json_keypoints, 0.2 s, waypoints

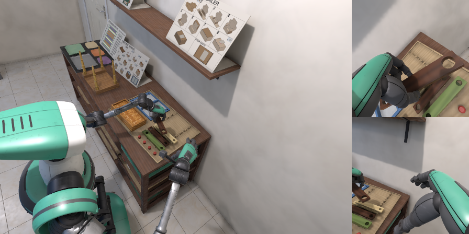R 531 -55 393, 10 64 -76, 84 36 41, 96, tips 15 -12 123, 21 106 124, 4 106 125, -13 107 122, -28 104 102. L 541 279 236, 0 -1 -100, -100 -3 0, 19, tips 15 -23 124, 16 -69 125, 6 -45 62, -10 -42 56, -22 -42 51. Base. Camera 204 -514 1191, 35 60 -72, 92 -38 12
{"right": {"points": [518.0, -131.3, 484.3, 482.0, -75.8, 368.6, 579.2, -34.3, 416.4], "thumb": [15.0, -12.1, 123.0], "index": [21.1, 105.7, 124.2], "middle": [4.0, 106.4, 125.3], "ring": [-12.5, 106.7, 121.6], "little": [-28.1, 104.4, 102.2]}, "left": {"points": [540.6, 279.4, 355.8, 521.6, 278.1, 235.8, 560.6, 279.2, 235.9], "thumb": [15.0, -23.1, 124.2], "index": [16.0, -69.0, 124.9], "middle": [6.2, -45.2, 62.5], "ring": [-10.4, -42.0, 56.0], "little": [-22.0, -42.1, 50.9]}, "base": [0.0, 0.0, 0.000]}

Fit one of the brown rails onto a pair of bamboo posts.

{"right": {"points": [517.9, -131.1, 484.4, 481.8, -75.6, 368.8, 579.1, -34.1, 416.5], "thumb": [14.9, -12.0, 123.1], "index": [21.1, 105.6, 124.3], "middle": [3.9, 106.3, 125.3], "ring": [-12.6, 106.7, 121.6], "little": [-28.2, 104.3, 102.2]}, "left": {"points": [528.5, 272.3, 397.5, 516.3, 273.5, 277.5, 539.6, 270.3, 277.4], "thumb": [16.1, -35.3, 121.9], "index": [17.2, -57.6, 122.0], "middle": [6.2, -44.4, 63.0], "ring": [-10.6, -42.2, 55.9], "little": [-21.3, -41.3, 51.5]}}
